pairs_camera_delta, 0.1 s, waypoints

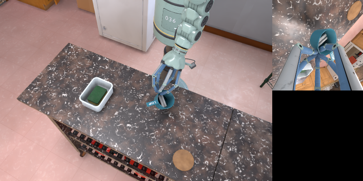R 102 3 952, -36 81 47, -67 13 -73, 0, tips 0 -6 189, 13 -4 191, 2 3 187, -5 6 189, -6 -2 189. Camera 948, -1 -53 -85

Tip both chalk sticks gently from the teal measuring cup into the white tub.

position x=-71 y=-12 z=-22 rotation rx=+5.0 ry=-10.2 rz=-5.0 grip=+2 thumb thumb_x=+0 thumb_y=+11 thumb_z=-5 index index_x=-24 index_y=+8 index_z=-11 middle middle_x=-7 middle_y=-10 middle_z=-6 ring ring_x=+10 ring_y=-14 ring_z=-8 little little_x=+17 little_y=+5 little_z=-8
